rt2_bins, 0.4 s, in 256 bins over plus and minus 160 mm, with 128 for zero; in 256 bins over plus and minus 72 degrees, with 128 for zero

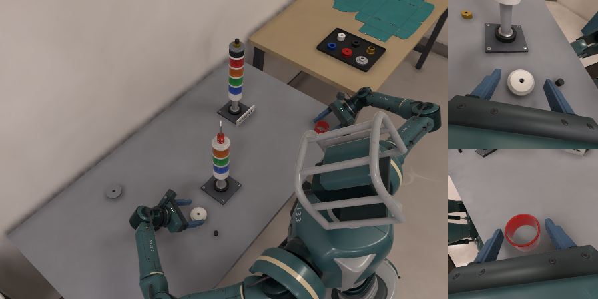R 327 -510 24, 41 71 -57, 87 -50 0, 78. L 458 118 42, -28 -77 -57, -94 34 0, 80. Base. Camera -38 552 1239, 39 -47 -79, -77 -64 0

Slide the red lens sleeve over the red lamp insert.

0 128 128 128 128 128 128 137 128 128 128 128 128 128 69 128 128 128
